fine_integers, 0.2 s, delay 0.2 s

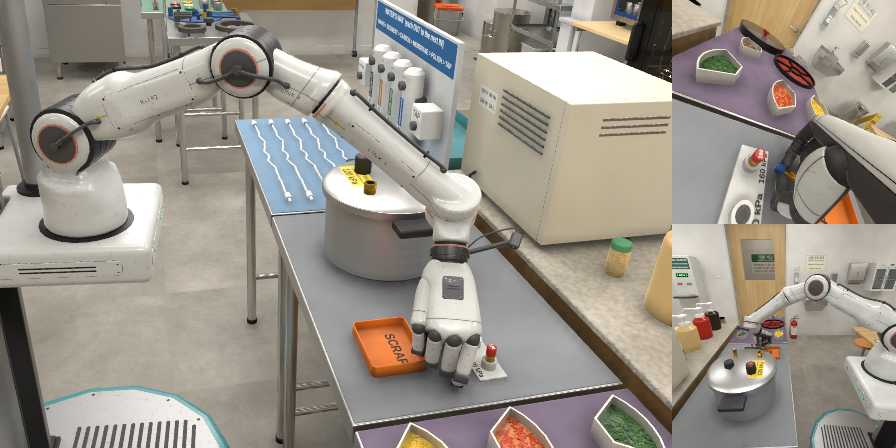R 696 -345 -3, 2 1 -100, -23 -97 -1, 2, tips 24 49 154, 26 81 156, 9 62 94, -14 59 84, -31 58 76. Base. Camera 333 -1186 735, 15 87 -46, 99 -15 5
69632,-34505,-254,-31089,3672,-222,187,2445,4869,15428,2574,8130,15598,939,6243,9390,-1426,5929,8358,-3098,5809,7583,0,0,0

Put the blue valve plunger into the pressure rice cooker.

69612,-34497,669,-31081,3674,-206,14,2514,5228,15272,2603,7845,15514,936,6340,9202,-1434,5984,8153,-3048,5813,7494,-1,5,0
